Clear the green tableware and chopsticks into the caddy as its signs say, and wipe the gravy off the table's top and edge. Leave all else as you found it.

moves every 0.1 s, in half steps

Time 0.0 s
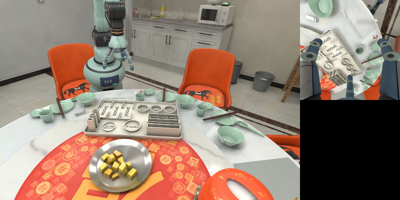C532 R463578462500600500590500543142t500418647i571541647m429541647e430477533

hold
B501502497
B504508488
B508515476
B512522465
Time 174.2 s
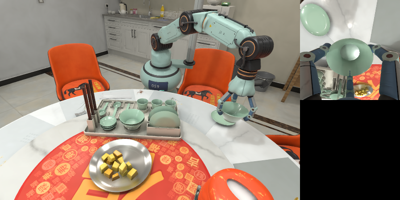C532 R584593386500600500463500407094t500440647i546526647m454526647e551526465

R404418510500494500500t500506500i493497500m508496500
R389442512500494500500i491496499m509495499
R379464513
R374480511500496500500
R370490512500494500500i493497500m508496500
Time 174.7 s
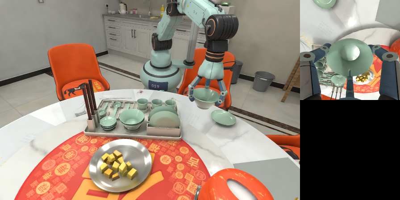C532 R553581389501600499468500405093t500441647i545526646m455526647e534507472

R373492513502494502500t500504500i494497500m507496500
R375494513502496502500t500503500m507497500
R372494511500496502500i495497500
R368494512500496502500
R371496514500496502500i494498500
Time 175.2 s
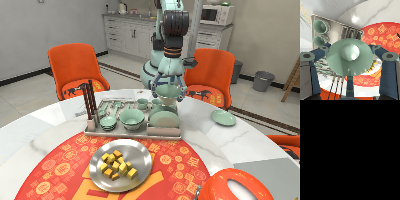C532 R521579391500600500472500404093t500441647i546526647m455526647e519501477

R375504513500496500500
R374514511500494500500t500504500i493498500m507496500
R382534510500494502500i493497500
R397558511500496502500
R426568507500496502500
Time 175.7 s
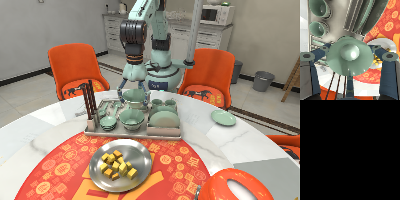C532 R488587394501600500476500403093t500441647i545527647m454526647e506503477

R460564505
R486544502
R498520502
hold
hold
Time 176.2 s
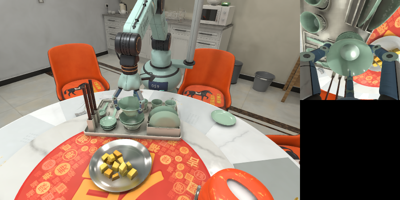C532 R483597395500600500477500403093t500441647i545527647m454526647e504506475

hold
R500514502
R500532504
R500534504500502500500
R500528502
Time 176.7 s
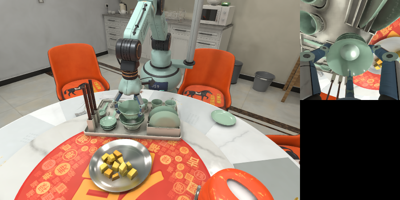C532 R483602395500600500477500403093t500441647i545527647m454526647e503507474

R500526500
R500524500
R500514500
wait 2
Rt500502500i495498500m506498500
Rt500501500i498499500m502499500
Rt500499500i501501500m499500500
